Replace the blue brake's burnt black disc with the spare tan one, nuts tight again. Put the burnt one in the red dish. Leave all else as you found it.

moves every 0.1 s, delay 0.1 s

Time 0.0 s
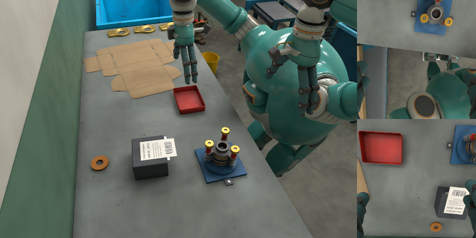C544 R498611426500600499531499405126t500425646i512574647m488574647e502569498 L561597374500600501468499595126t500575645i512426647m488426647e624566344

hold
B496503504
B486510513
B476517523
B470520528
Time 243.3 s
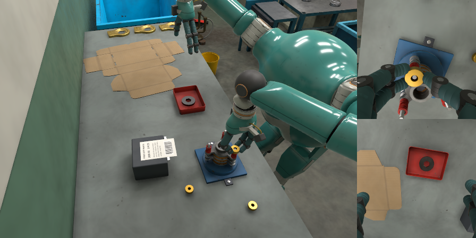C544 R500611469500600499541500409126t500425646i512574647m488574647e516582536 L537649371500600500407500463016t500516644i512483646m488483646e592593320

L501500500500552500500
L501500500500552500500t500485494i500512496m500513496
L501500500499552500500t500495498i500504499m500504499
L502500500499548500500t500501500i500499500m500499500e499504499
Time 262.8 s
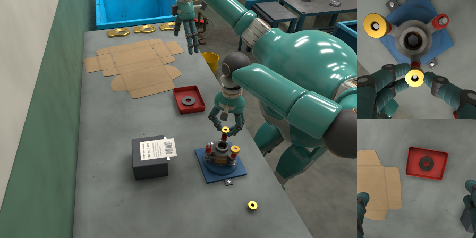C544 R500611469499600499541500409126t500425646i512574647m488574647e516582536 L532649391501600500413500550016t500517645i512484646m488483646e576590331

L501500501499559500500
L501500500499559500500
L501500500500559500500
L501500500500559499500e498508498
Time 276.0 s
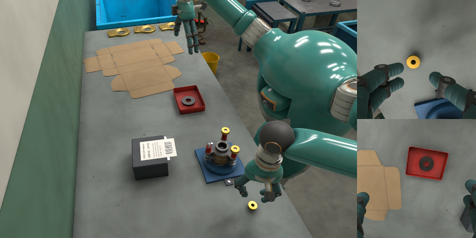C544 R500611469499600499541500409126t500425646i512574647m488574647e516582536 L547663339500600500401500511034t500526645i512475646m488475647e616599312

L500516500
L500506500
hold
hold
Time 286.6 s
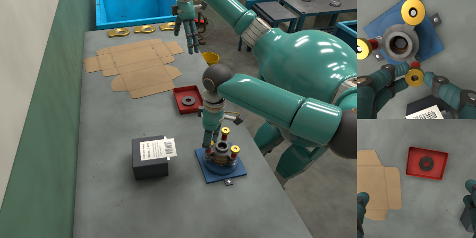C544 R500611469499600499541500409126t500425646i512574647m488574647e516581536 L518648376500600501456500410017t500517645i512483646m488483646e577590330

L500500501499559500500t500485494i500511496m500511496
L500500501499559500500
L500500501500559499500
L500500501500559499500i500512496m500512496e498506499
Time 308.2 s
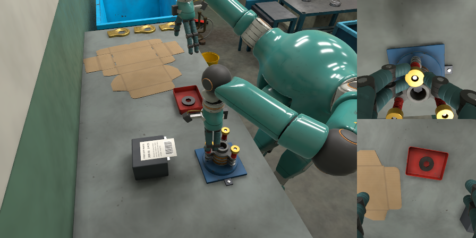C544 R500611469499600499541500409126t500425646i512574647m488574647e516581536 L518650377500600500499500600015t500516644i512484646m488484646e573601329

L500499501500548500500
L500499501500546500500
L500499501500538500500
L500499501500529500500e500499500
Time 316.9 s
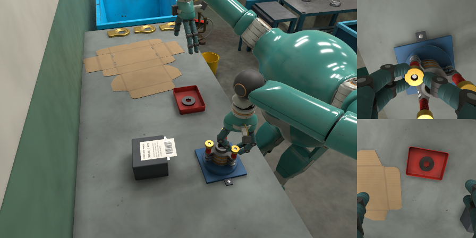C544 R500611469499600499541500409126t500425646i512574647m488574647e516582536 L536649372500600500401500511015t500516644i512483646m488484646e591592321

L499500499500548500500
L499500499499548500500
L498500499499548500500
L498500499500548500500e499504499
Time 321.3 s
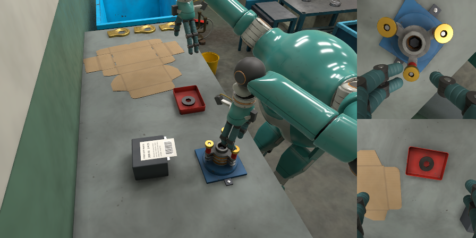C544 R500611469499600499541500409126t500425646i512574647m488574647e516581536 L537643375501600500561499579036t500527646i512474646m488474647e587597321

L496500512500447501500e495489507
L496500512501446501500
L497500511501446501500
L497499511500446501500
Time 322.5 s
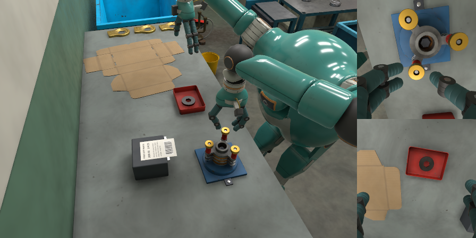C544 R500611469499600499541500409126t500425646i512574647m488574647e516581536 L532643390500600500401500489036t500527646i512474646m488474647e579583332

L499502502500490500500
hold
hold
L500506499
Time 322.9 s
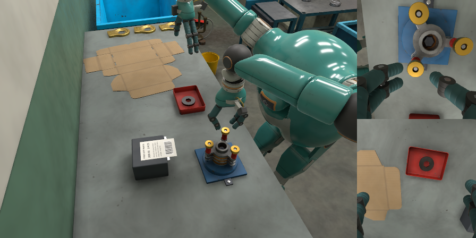C544 R500611469499600499541500409126t500425646i512574647m488574647e516581536 L532644391500600500403500475036t500527646i512474646m488474647e579582334

L500512498t500495500i500503500m500504500
L500514498t500488500i500511500m500512500
L500512499
Lt500494500i500506501m500505500
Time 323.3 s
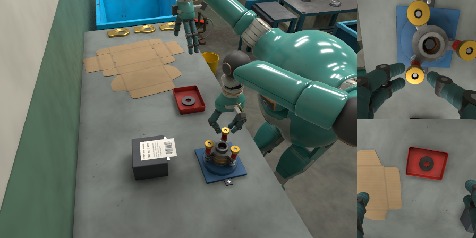C544 R500611469499600499541500409126t500425646i512574647m488574647e516581536 L532648390500600500403500475024t500520646i512479646m488480647e579584333

L500502500t500499499i500501500m500500499
Lt500485494i500509497m500511496
Lt500473487i500519492m500521492
Lt500465479i500527487m500529487
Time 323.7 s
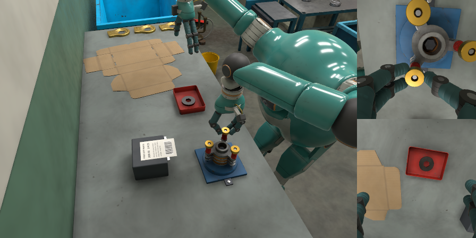C544 R500611469499600499541500409126t500425646i512574647m488574647e516581536 L532649390500600500403500475018t500517645i512483647m488482646e578584333

Lt500468481i500524489m500527488
Lt500470483i500522490m500526489
Lt500471484m500525489
L501500501500504501500t500468481i500523489m500527487
L500500501500520500500m500527488
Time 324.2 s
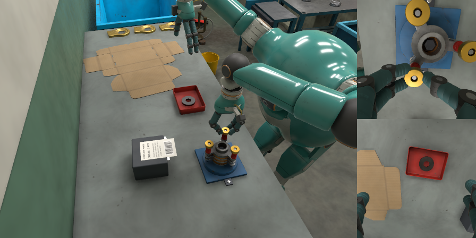C544 R500611469499600499541500409126t500425646i512574647m488574647e516581536 L532649390500600500403500476015t500516645i512484646m488482646e578584333

L500500500499538500500t500469482
L500500500499546500500
L500500500500548500500e497508498
L500500500500548500500
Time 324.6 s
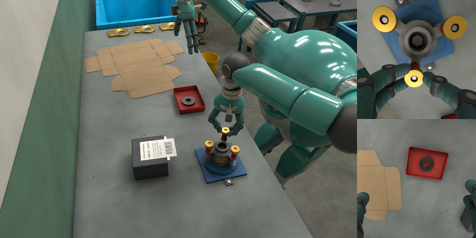C544 R500611469499600499541500409126t500425646i512574647m488574647e516581536 L531649391500600500405500531015t500516645i512484646m488482646e577587332

L500500500499547500500
L500500500499547500500e497505500
L500500500500548500500
L500500500500548500500
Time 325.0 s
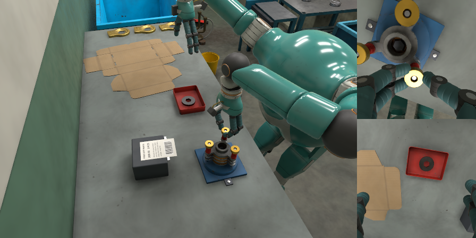C544 R500611469499600499541500409126t500425646i512574647m488574647e516581536 L532649391500600500449500586015t500516645i512484646m488482646e576590331

L500500500499548500500
L500500500499548500500
L500500500500548500500e499506498
L500500500500548500500
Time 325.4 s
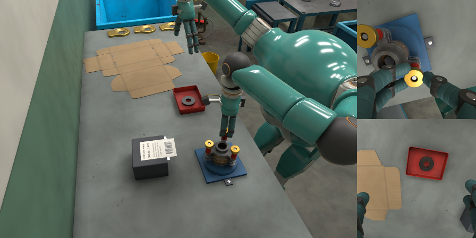C544 R500611469499600499541500409126t500425646i512574647m488574647e516581536 L532649391500600500518500598015t500515645i512484646m488482646e574595330

L500500500500548500500
L500500500500548500500
L500499500500545500500
L500499500500531500500
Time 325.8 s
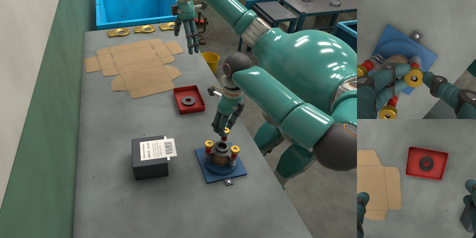C544 R500611469499600499541500409126t500425646i512574647m488574647e516581536 L533649391500600500578500562015t500516645i512484646m488482646e573598330

L499500501500517500500e501499499
L499500501500510500500
L499499501500508500500
L499499501500508500500
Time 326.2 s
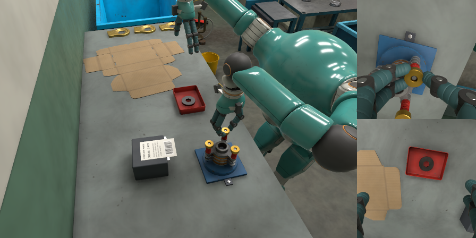C544 R500611469499600499541500409126t500425646i512574647m488574647e516581536 L533649391500600500591500541015t500515645i512484646m488482646e573599329

L499500501500509501500
L499500501500509501500
L499499501500508500500
L499499501500508500500
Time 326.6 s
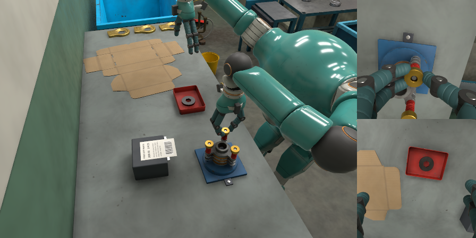C544 R500611469499600499541500409126t500425646i512574647m488574647e516581536 L533649391500600499596500529015t500516645i512484646m488482646e573599329

L499500501501509500500
L499500501501509500500
L499499501500509500500
L499500501500509500500t500468481i500524489m500528487
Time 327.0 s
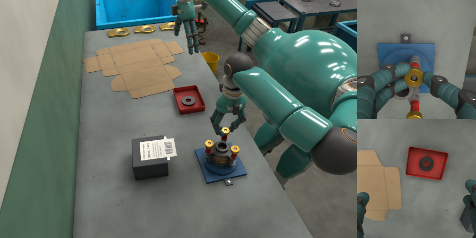C544 R500611469499600499541500409126t500425646i512574647m488574647e516581536 L533649391500600500598500518015t500516645i512484646m488482646e573600329

L499500502500509500500
L499499502500508500500
L499499502501508500500
L500500502501509500500
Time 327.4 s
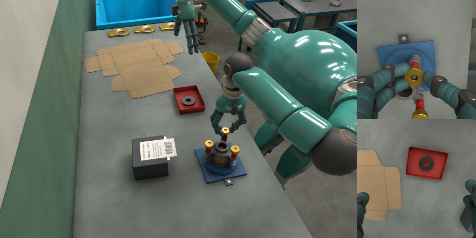C544 R500611469499600499541500409126t500425646i512574647m488574647e516581536 L533649391500600499600500506015t500516645i512483646m488483646e573601329

L500500502500510500500
L500500502500515500500t500469482m500526488
L500500502500520500500
L500500501500518500500
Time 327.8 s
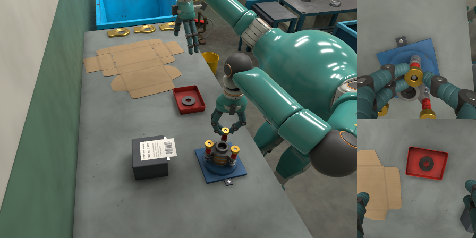C544 R500611469499600499541500409126t500425646i512574647m488574647e516581536 L533649391500600500599500488015t500515645i512483646m488483646e573602329

L500499501500513500500
L500500500500500500500
hold
hold
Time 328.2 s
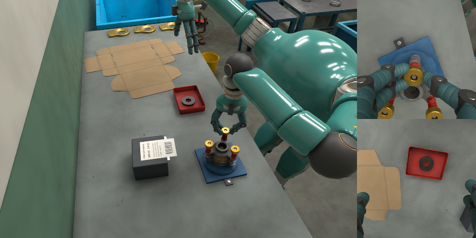C544 R500611469499600499541500409126t500425646i512574647m488574647e516581536 L533649390500600500598500479015t500516645i512483646m488483646e572603329

hold
Lt500470483
Lt500471484i500524489m500524489
Lt500485494i500512496m500512496
Lt500501500i500500501m500500501
Lt500502500i500498500m500499500
Lt500502500i500497500m500497500
Lt500503499i500497499m500497499
Lt500508500i500492500m500492500
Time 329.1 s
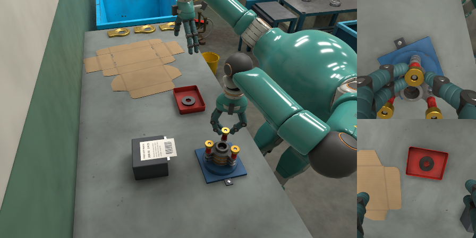C544 R500611469499600499541500409126t500425646i512574647m488574647e516581536 L533649391500600500598500479021t500519645i512480647m488480647e572603329

Lt500509500i500491500m500492499
Lt500506500i500495500
Li500499500m500498500
Lm500501500
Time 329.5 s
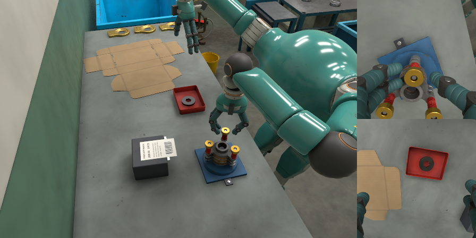C544 R500611469499600499541500409126t500425646i512574647m488574647e516581536 L533650391500600500598500479037t500527645i512473646m488473646e572603329

hold
Lt500502500i500499500m500499500
L500494500t500510500i500490500m500490500
L500486500t500517500i500483500m500483500
L500476500m500485500
L500466500
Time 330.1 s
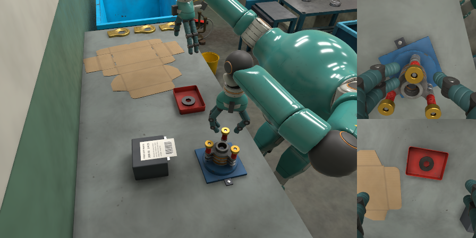C544 R500611469499600499541500409126t500425646i512574647m488574647e516581536 L533647391500600500598500479051t500535645i512467647m488466647e572602329

L502457502t500504500e505469509
L505452504e510461510
L512455508e512461511
L520464514e511469510
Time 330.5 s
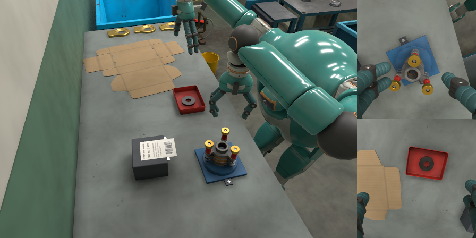C544 R500611469500600499541500409126t500425646i512574647m488574647e516581536 L534629392500600500598500479069t500544645i512457646m488457646e575590332

L521475515e507480508
L517486512
L510492507
hold
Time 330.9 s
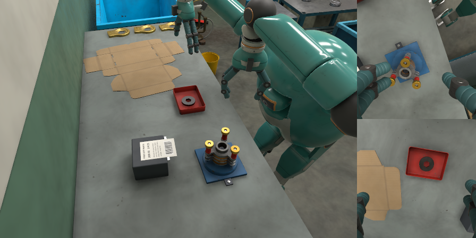C544 R500611469499600499541500409126t500425646i512574647m488574647e516582536 L542617397500600500598500479070t500544645i512457646m488457646e578580336

hold
L500500500
hold
hold
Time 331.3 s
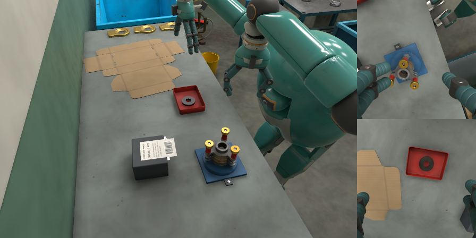C544 R500611469499600499541500409126t500425646i512574647m488574647e516582536 L543616398500600500598500479070t500544645i512457646m488457646e578579336

hold
hold
hold
hold
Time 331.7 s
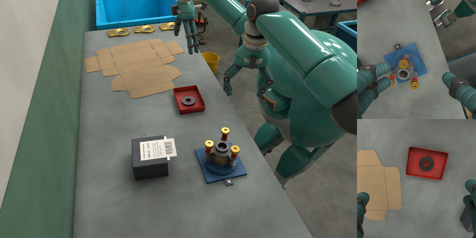C544 R500611469499600499541500409126t500425646i512574647m488574647e516582536 L543616398500600500598500479070t500544645i512457646m488457646e578579336

done
